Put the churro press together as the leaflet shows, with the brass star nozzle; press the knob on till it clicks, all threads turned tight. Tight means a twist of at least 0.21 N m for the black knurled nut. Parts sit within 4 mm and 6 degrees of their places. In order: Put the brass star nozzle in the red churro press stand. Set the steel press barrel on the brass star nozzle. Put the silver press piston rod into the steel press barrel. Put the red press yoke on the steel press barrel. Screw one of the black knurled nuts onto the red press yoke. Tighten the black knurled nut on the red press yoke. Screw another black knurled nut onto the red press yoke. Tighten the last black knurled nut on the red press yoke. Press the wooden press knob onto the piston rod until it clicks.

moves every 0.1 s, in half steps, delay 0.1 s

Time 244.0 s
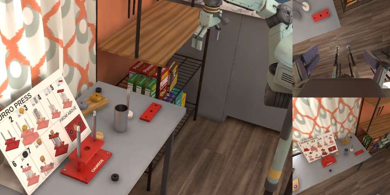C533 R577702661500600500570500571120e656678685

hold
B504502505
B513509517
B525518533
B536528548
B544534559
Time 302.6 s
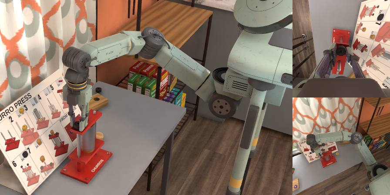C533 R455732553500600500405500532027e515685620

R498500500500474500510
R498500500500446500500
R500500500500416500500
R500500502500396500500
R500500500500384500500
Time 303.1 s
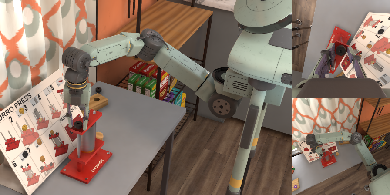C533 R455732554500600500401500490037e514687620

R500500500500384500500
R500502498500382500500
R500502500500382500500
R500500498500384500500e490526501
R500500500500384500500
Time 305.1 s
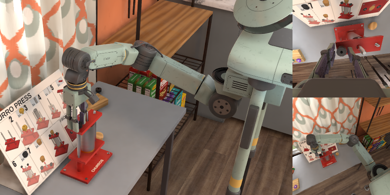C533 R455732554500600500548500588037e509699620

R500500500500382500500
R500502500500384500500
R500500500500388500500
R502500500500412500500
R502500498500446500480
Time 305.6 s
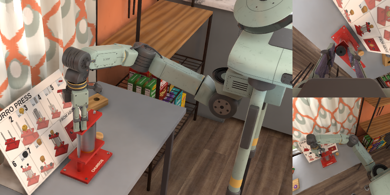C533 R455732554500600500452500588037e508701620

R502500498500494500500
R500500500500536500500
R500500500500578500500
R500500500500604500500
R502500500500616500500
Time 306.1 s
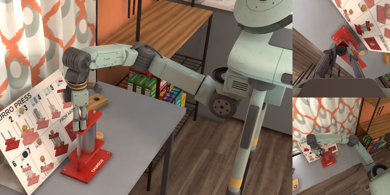C533 R455732554500600500472500596027e508700621

R500500498500618500500
R500500498500618500500
R500500498500618500500
R500500498500620500500
R500500498500618500500
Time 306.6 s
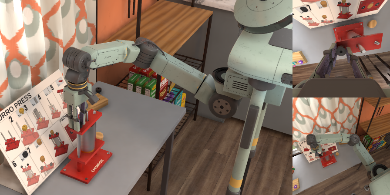C533 R455732554500600500568500573027e510696621

R500500498500618500500
R500500498500620500500
R498500498500616500500
R498500498500620500500
R498500498498620500500
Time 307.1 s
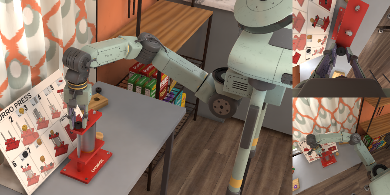C533 R456732554500600501598500479027e512691621

R498500498500620500500e506488499
R498500498500618500500e502498500
R498500500500616500500e500500500
R498500500500616502500e498506502
R498500500500620502500
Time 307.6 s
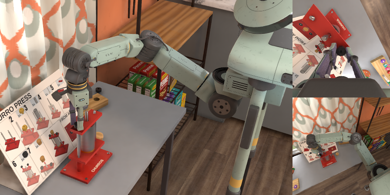C533 R456732553501600500531500405027e513688620

R498500500500618500500e500502500
R498500500500618500500e500502500
R498500500500616500500
R498500500500618500500e500502502
R500500502500620500500
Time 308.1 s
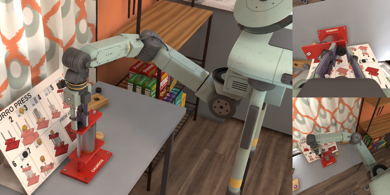C533 R455732553500600500434500425027e513688620

R500500502500618500500e502498502
R500500502500620500500e498506502
R500500500500614500500
R500500500500594500500
R500500500502570500500
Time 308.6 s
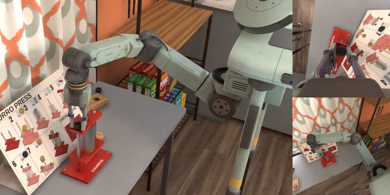C533 R455732553500600500401500517027e513689621

R500500500500536500500
R502500500500514500500
hold
hold
R502500500500478500510
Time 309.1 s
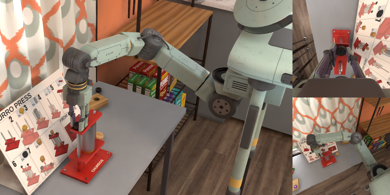C533 R455732553500600500408500539027e514686620

R502500500500450500500
R500500500500418500500
R498500500500396500500
R500500500500386500500
R500500500500382500500e488528503
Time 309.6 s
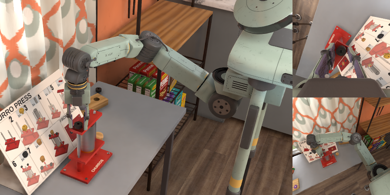C533 R455732553500600500402500480037e513689621

R500500500500382500500
R500502500500384500500
R500500500500382500500
R500500500500380502500
R500500500500384500500
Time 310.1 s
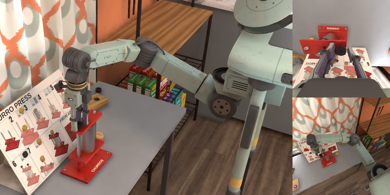C533 R455732553500600500469500405037e510695621

R500502500500384500500
R500500498500382500500
R500500500500382500500e498506500
R500500500500382500500e502496500
R500500500500384500500
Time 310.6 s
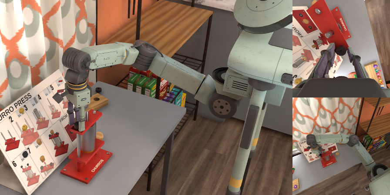C533 R455732553500600500566500425037e509699621

R500500500500384500500
R500500500500384500500e500502500
R500500500500382500500e506490503
R500500500500382500500
R500500500500380500500
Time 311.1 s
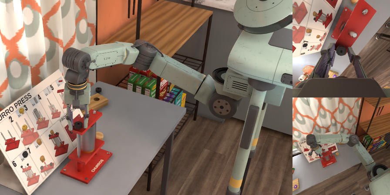C533 R455732553500600500599500517037e509698621

R500502500500380500500e500504502
R500500500500384500500e504492502
R500498500500382500500
R500500500500380500500
R500502500500380500500e500502500
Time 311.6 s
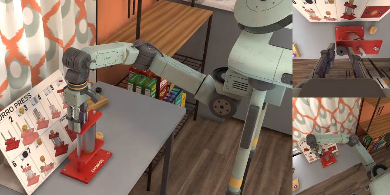C533 R455732553500600500535500594037e509698621

R500500500500382500500e504492500
R500498500500386500500
R500500500500406500500
R500502500500434500480
R500500500500486500500
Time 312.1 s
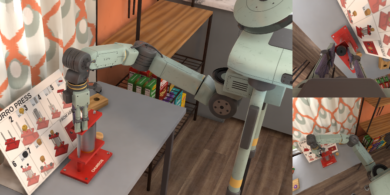C533 R455732553500600500446500584037e509699621

R500498500500532500500
R500500500500576500500
R500500500500604500500
R500500500500616500500
R500500500500618500500
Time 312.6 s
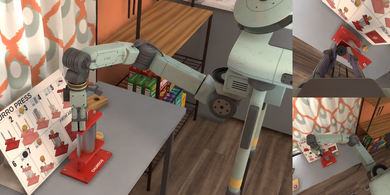C533 R455732553500600500493500600027e509698621

R500500500500616500500
R500500500500618500500
R500500500500620500500
R500500500500618500500
R500500498500618500500
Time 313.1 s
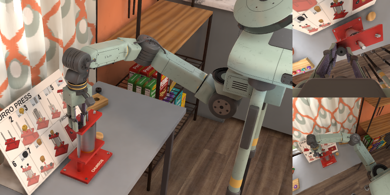C533 R455732554500600500582500557027e511693621

R500500498500616500500
R500500498500616500500
R500500498500620500500e504492498
R500500498500618500500
R500500498500620500500e498502500
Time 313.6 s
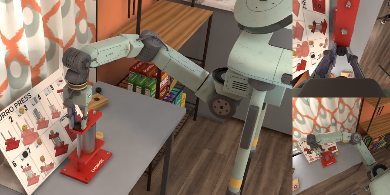C533 R455732554500600500591500458027e513689621

R500500498500616500500e498504502
R498500500500618500500
R498500500500616500500e500502500
R498500500500620500500
R498500500500618500500e500500500
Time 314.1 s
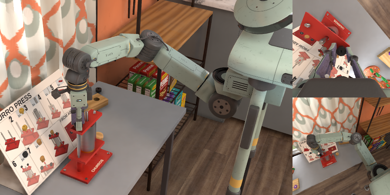C533 R455733553500600500511500401027e513688621

R498500500500616500500e498506502
R498500500500620500500
R498500500500618500500e498508502
R498500500500620500500
R498500500500618500500e502494498
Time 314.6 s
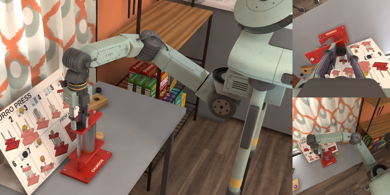C533 R455733553500600500420500440027e513688621

R500500500500618500500e502496500
R500500500500612500500e498504500
R500500500500594500500
R500500500500568500500
R500500500500538500500
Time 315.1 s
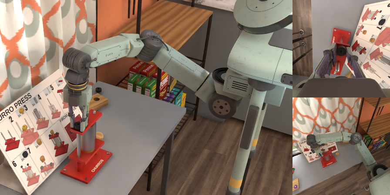C533 R455733553500600500404500528027e514688621

R500500500500514500500
hold
hold
R500500500500478500510
R500500500500452500500
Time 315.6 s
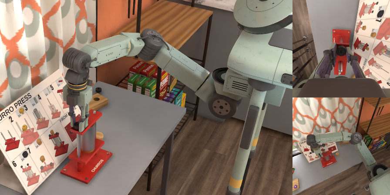C533 R455733553500600500407500538027e514687620

R500500500500420500500
R500500500500398500500
R500500500500382500500
R500500500500382500500
R500500500500382500500
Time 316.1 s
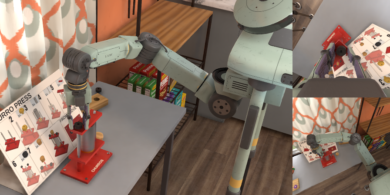C533 R455733553500600500409500459037e512691621

R500500500500382500500
R500500500500382500500
R500500500500384500500e490526501
R500500500500382500500
R500502500500382500500
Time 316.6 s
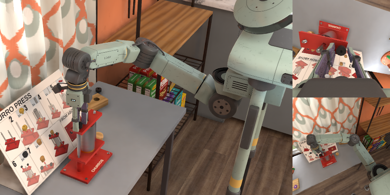C533 R455732553500600500489500401037e510696621

R500500500500382500500
R500500500500382500500e500502500
R500500500500380500500e504492500
R500500500500382500500
R500500500500384500500
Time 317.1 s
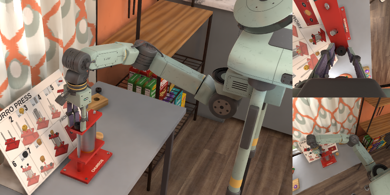C533 R455733553500600500580500440037e509698621

R500500500500382500500e502496502
R500500500500382500500
R500498500500382500500
R500502500500380500500
R500502500500382500500e504492502
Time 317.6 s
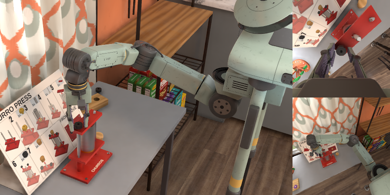C533 R455733553500600500592500539037e509699621

R500500500500384500500
R500498500500384500500
R500500500500380500500
R500500500500380500500e504490500
R500500500500382500500
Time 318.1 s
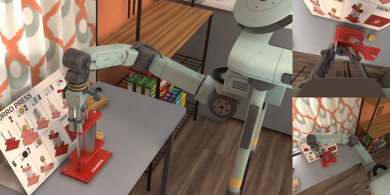C533 R455733553500600500514500599037e508700621

R500498500500384500500
R500502500500406500500
R500502500500434500480
R500500500500484500500
R500498500500532500500
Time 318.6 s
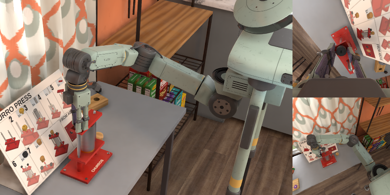C533 R455733553500600500439500579033e508700621

R500500500500576500500
R500500500500604500500
R500500500500618500500
R500500500500620500500
R500500500500620500500e510474499
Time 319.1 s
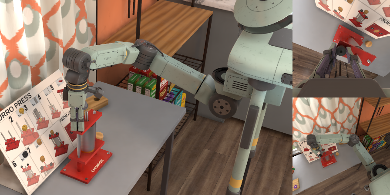C533 R455733554500600500512500599028e509698621

R500500498500616500500
R500500498500618500500
R500500498500618500500
R500500500500618500500
R498500500500618500500
